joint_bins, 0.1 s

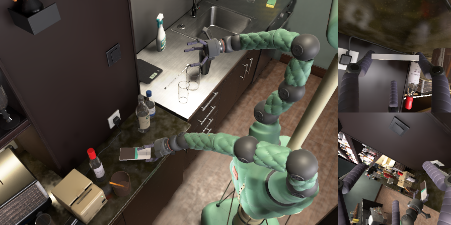R joints 64 -35 15 125 91 66 81, 366 -439 492, 99 8 -7, 4 -90 -44, 102. L joints -35 27 80 38 -113 27 155, 617 -204 84, 78 -25 -58, -15 82 -55, 77. Torso joints 295. Camera 629 618 1367, -11 -63 -77, -99 17 0

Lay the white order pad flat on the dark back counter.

128 128 128 128 128 128 128 255 127 136 129 123 121 133 127 170 128
